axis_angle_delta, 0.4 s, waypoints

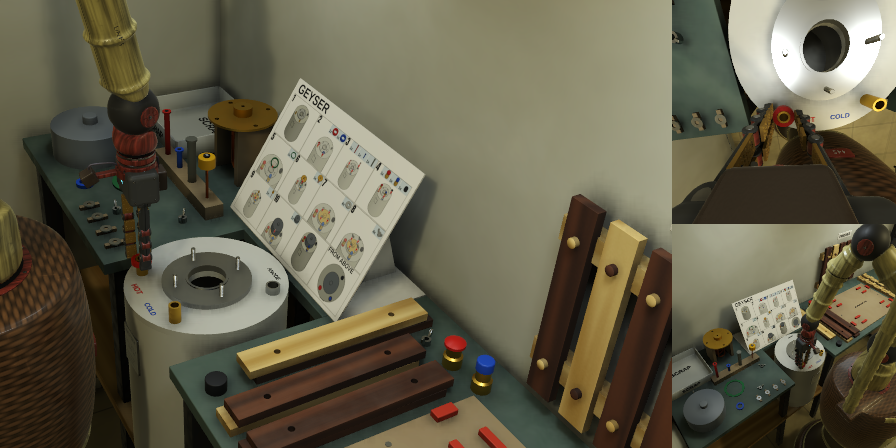R 321 130 64, 0 0 -100, 0 -100 0, 33. Base. Camera 5 -1181 986, 40 75 -54, 90 -43 7

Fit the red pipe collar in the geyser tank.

position: 0.0 0.0 -2.0; gripper: 3.1
base: 0.0 0.0 0.0
